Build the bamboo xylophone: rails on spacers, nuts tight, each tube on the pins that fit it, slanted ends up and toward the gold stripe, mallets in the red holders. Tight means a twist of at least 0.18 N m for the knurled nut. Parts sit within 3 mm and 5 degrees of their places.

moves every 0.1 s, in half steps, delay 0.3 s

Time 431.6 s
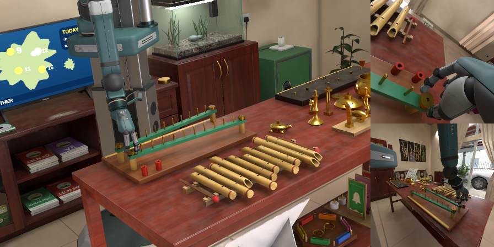C520 R440667646500600500526500404002t501535624i529559625m507545569e422529697

Rt511507497i493492496
Rt512508497i493492496
Rt512509497i493491496
Rt512511497i494490497
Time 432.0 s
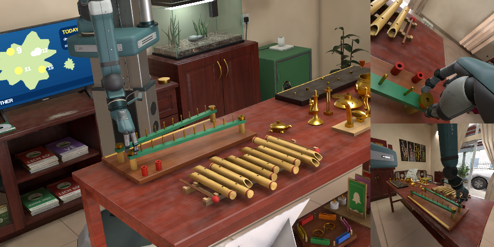C520 R440667646500600500526500404005t504532624i526561626m507545569e422529697

Rt511512497
Rt506500499i498500500
Rt504498499i499502500
Rt502496500i499504500
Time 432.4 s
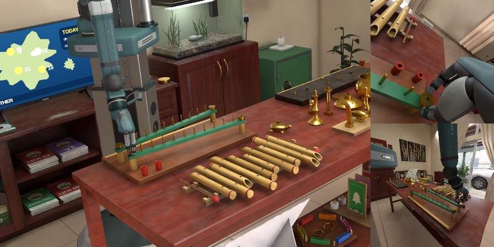C520 R440667646500600500526500404011t512528624i516565625m507545569e422529697

Rt499497500i501503500
Rt492499500i507501500
Rt486503500i513497500
Rt484507500i515494500
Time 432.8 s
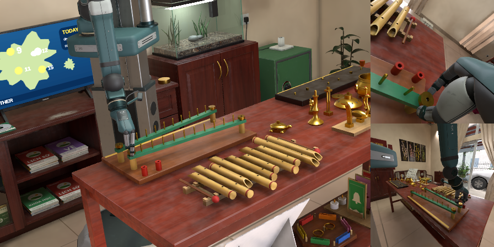C520 R440667646500600500526500404015t517526624i515567625m507545569e422529697

Rt490509500i510492500
Rt498510500i502491499
Rt506512499i495489497
Rt509512498i493488496
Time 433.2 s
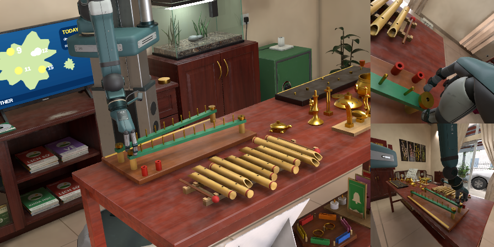C520 R440667646500600500526500404012t501528624i530565626m507545569e422529697

Rt510507499i494491497
Rt510506499i494491497
Rt511506499i494492497
Rt511507498i493492496
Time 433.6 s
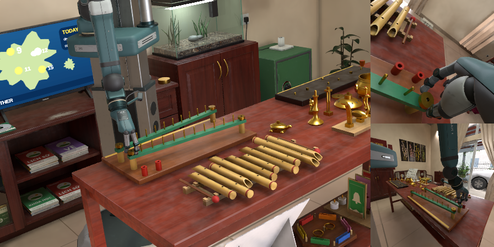C520 R440667646500600500526500404002t501535624i529560625m507545569e422529697

Rt512508497i493491496
Rt513509497i494491496
Rt512510497i494489497
Rt511512497
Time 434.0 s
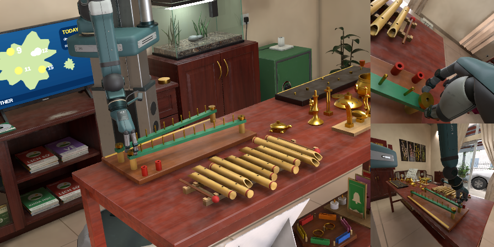C520 R440667646500600500526500404007t505531624i524563625m507545569e422529697

R500500502
Rt503499499i498501499
Rt502496499i499504499
Rt501496499
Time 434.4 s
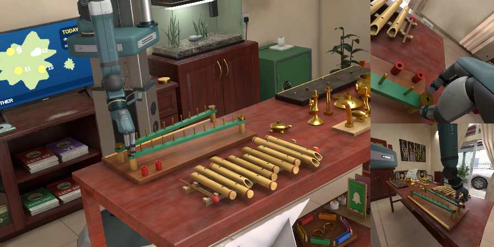C520 R439667646500600500526500404011t515529625i516565626m507545569e422529697

Rt495497500i504502500
Rt488501500i511499500
Rt484505500i515495500
Rt486508500i513493500
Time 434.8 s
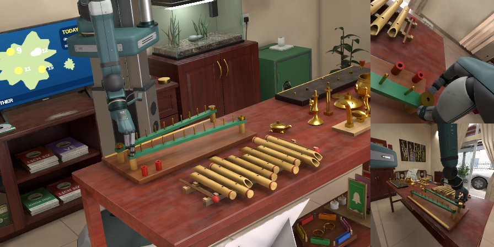C520 R440667646500600500526500404016t516525624i515569625m507545569e422530697

Rt495509500i505492500
Rt504511499i497490498
Rt509512499i493488497
Rt510507500
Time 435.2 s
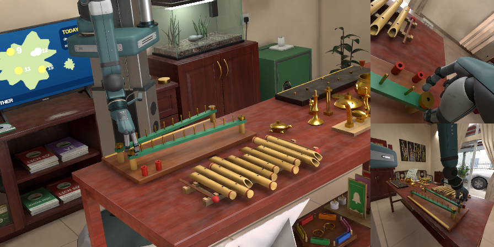C520 R440667646500600500526500404009t499530624i531563625m507545569e422529697

Ri495492498
Rt510506499i495492497
Rt511507498i494492497
Rt511507497i493492496
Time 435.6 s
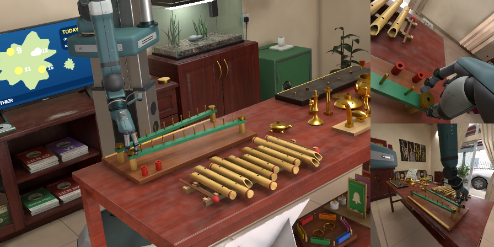C520 R440667646500600500526500404002t502535624i529559625m507545569e422529697

Rt512508497i493491496
Rt512509497i494491496
Rt511511497i495489497
hold
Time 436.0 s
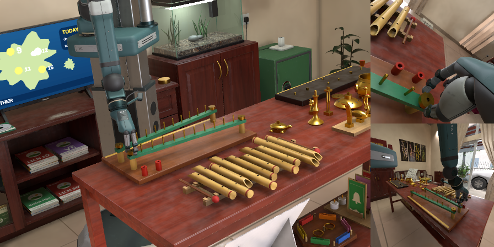C520 R440667646500600500526500404008t507531624i523563626m507545569e422530697

Rt504499500i497501500
Rt503497499i499503499
Rt502495499i499504499
Rt498497500i501503500
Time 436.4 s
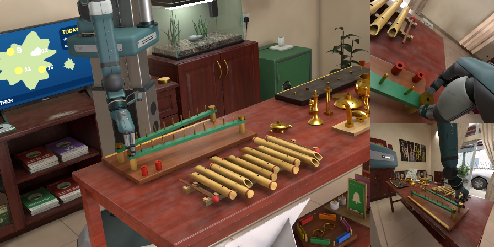C520 R439667646500600500526500404011t515529624i516565626m507545569e422530697

Rt491499500i508501500
Rt485504500i514496500
Rt484507500i514493500
Rt491508500i508492500
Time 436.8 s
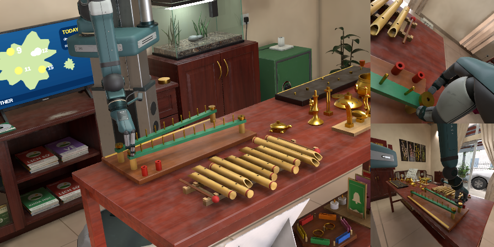C520 R440667646500600500526500404017t515524624i516569625m507545569e422530697

Rt500510500i500491499
Rt508512499i495489497
Rt509512499i493489497
Rt510506499i495492497
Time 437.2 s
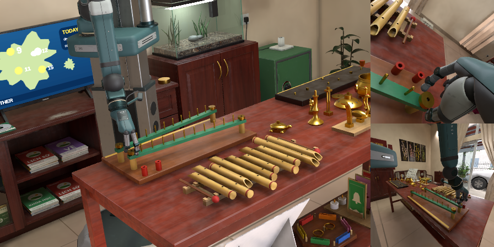C520 R440667646500600500526500404007t499531624i531562625m507545569e422529697

Ri495492497
Rt510506499i494492497
Rt511507498i493492497
Rt512508497i493492496
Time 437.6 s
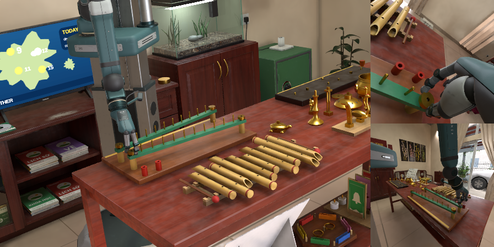C520 R440667646500600500526500404002t503535624i528560625m507545569e422530697

Rt513509496i494491496
Rt512510496i495490496
Rt510512497i496489497
Rt508512497
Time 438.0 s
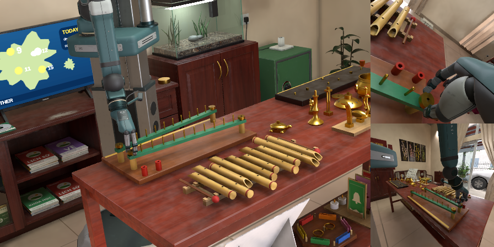C520 R440667646500600500526500404009t508530624i522563625m507545569e422530697

Rt504498500i498502500
Rt503496500i499504500
Rt500496500i500504500
Rt493498500i505502500
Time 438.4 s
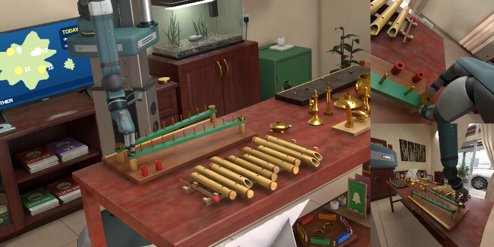C520 R440667646500600500526500404011t515528624i516565625m507545569e422530697

Rt486502500i512498500
Rt483506500i515494500
Rt488508499i511492499
Rt497509499i504492499
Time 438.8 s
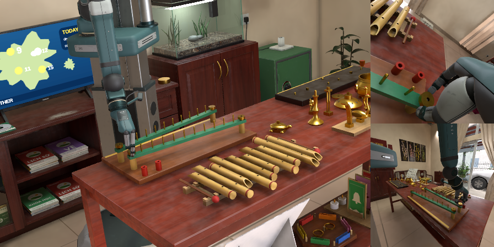C520 R440667646500600500526500404017t513525624i518569626m507545569e422529697

Rt505511499i496490498
Rt509512499i493488497
Rt510507500i494491498
Rt510507499
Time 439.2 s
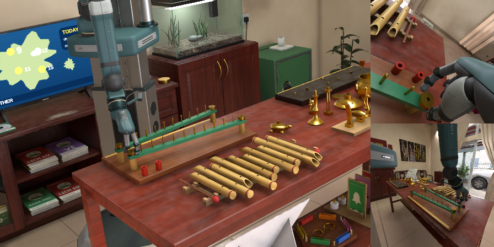C520 R440667646500600500526500404004t500533624i531560625m507545569e422529697

Rt510507499i494492497
Rt511507498i494492496
Rt512508498i493492496
Rt512509497i493491496
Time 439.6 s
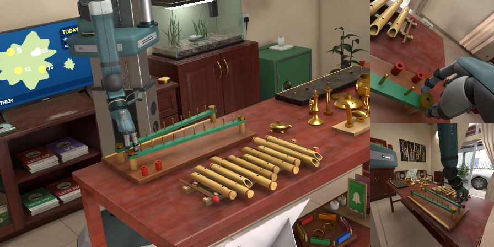C520 R440667646500600500526500404004t503534624i528560626m507545569e422529697

Rt513510496i494490496
Rt512511496i495489496
hold
Rt505500500i497500500
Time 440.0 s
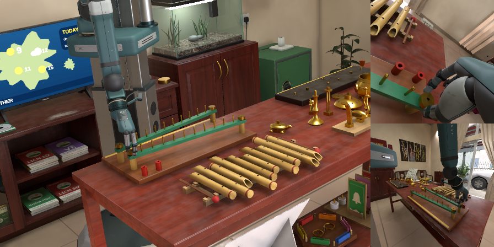C520 R440667646500600500526500404010t508530624i520564626m507545569e422529697

Rt504497500i499503500
Rt503496500i499504500
R500500500t498497500i503503500
Rt490500500i510500500
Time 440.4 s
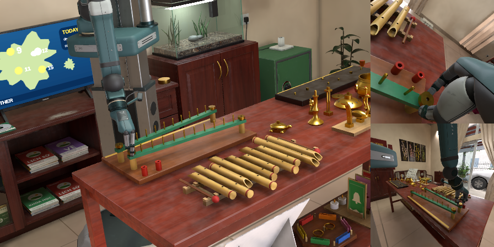C520 R439667646500600500526500404013t514527624i515566625m507545569e422530697

Rt484505500i515495500
Rt485508500i514492500
Rt493509499i507492499
Rt502510499i499490498
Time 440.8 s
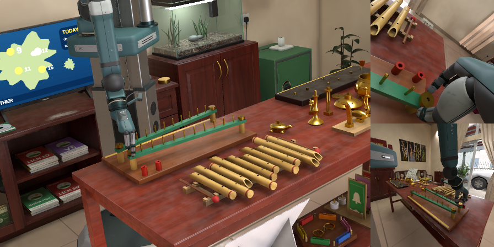C520 R440667646500600500526500404018t513524624i519569626m507545569e422530697

Rt508512499i493488497
Rt510508500
hold
Rt511507499i494492497
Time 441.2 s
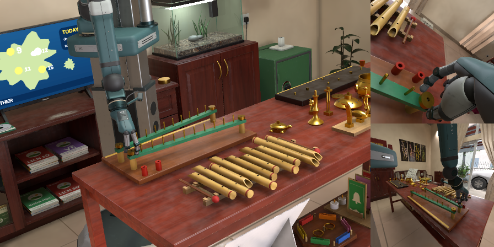C520 R440667646500600500526500404003t501534624i531559625m507545569e422530697

Rt511507498i493492496
Rt513507497i493492496
Rt513508497i493491496
Rt514509497i494490496
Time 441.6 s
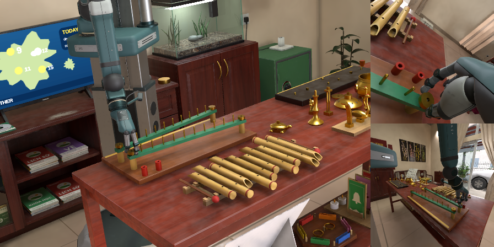C520 R440667646500600500526500404004t502533624i527561626m507545569e422530697

Rt513510497i494490496
Rt512511497i496489497
Rt509499500i497500500
Rt508497500i499503500
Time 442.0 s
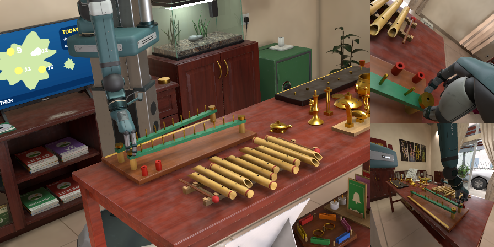C520 R440667646500600500526500404009t507530624i520564625m507545569e422530697

Rt507495500i499505500
Rt501497500i501503500
Rt493499500i507501500
Rt486503500i513497500
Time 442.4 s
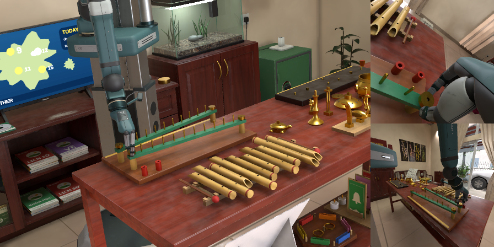C520 R440667646500600500527500404014t516527624i515567625m507545569e422530697

Rt484507500i515493500
Rt489508500i510492500
Rt498510500i502491499
Rt506511499i495489497
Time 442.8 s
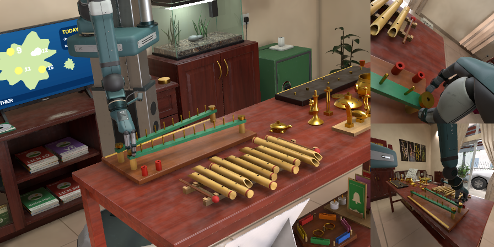C520 R440667646500600500526500404015t506526624i525567625m507545569e422530697

Rt509512499i493488497
Rt510507499i494491497
Rt510506499i494492497
Rt510506499i494492497
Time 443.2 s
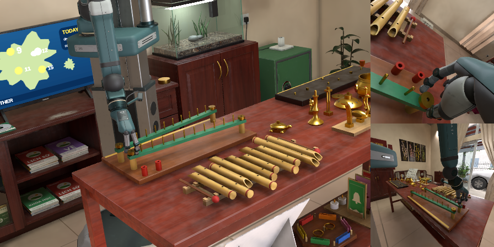C520 R440667646500600500526500404002t502535624i530559625m507545569e422530697

Rt511507498i493492496
Rt513507498i493492496
Rt514507497i493492496
Rt515508498i494491497
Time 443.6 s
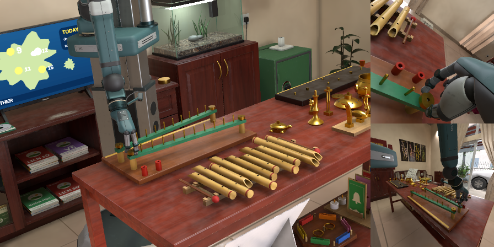C520 R440667646500600500527500404004t502534624i526560625m507545569e422530697

Rt514510497i495490497
Rt513511497
Rt509509498i499491498
Rt508502499i499498499
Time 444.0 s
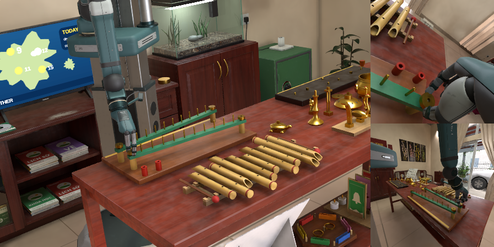C520 R440667646500600500527500404009t508530624i518564625m507545569e422530697

Rt508495500i499505499
hold
Rt503497500i499503500
hold
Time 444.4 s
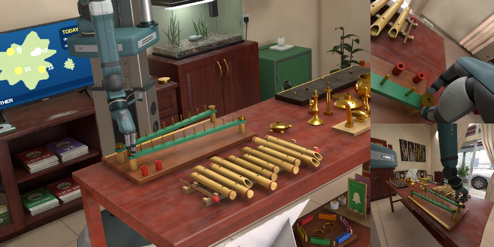C520 R440667646500600500527500404013t513527624i515566625m507545569e422530697

Rt499499500i500501500
Rt500501500
Rt499500500m500500502
Rt499500501i500500501m500499504
hold
Rt499498500i500501500m500499503
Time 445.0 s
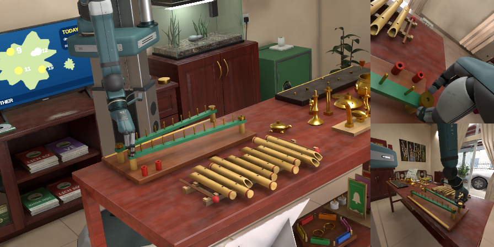C520 R440667646500600500526500404018t516525624i515570625m507544570e422530697

R500500500500502498500
R498500500500506496500
R498502500500510492500t500499500i500501500
R498502498501514490500
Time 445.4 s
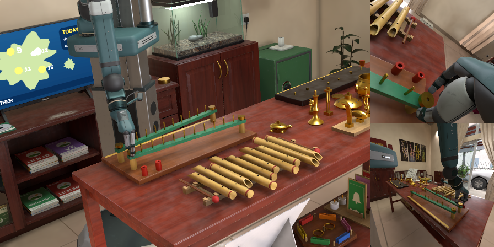C520 R440667646500600500526500404019t515523624i515571625m507543574e422530697

R498502498503516490500
R498500498503514490500
R498500500500510492500
R498500500500506496500
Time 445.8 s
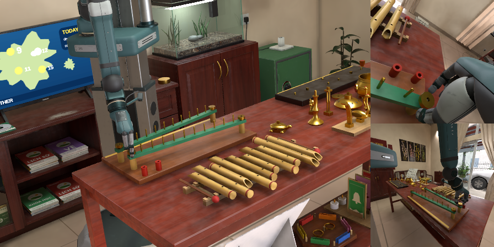C520 R440667646507600501517500401020t515522624i515571625m507543574e421530696

hold
R500500500
hold
hold
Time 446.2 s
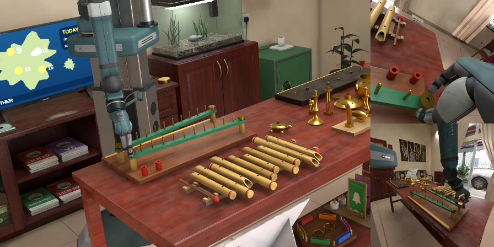C520 R439667646510599501512500401020t515522624i515571625m507543574e421530696

Rt500504500i500496500
hold
Rt500504500i500495500
Rt500501500i500495500
Rt500499500i500495500
Ri500495500
Rt500503499i500498499
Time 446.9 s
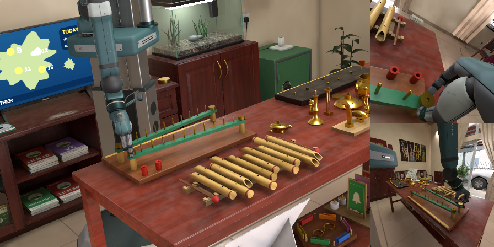C520 R439667646510599501512500401015t515525624i515566625m507543574e421530696

R500500500t500507499i501495498m500500498
Rt500505500i501496499m500500497
Rm500500497
Rt500504499m500500497
Rm500500497
Rm500500497
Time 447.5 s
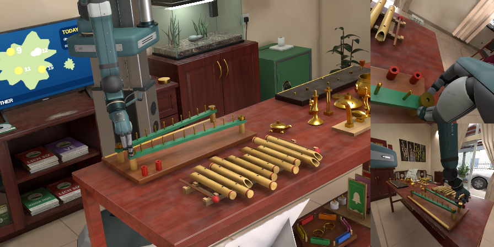C520 R439667646510599501512500401014t515525625i515564625m507543571e421530696

hold
Rt500505499m500501498
Ri500495498
Rm500501498
hold
Rt501506499i501495499
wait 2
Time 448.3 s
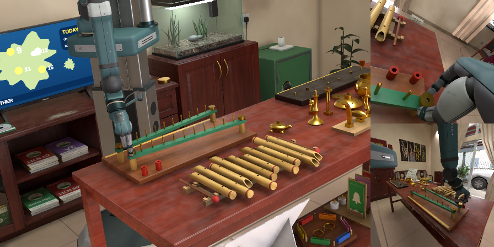C520 R439667646510599501512500401014t515525624i515564625m507545566e421531696

Rt501512497i502489497
Rt500503499i500497499m500500502
Rt500495500i500505500
Rt497495500i502505500m500500503
Rt491498500i508502500m500500503
Rt486503500i514497500
Rt485507500i515493500m500500502
Rt491508500i509492500
Rt499510500i500491499m500500502
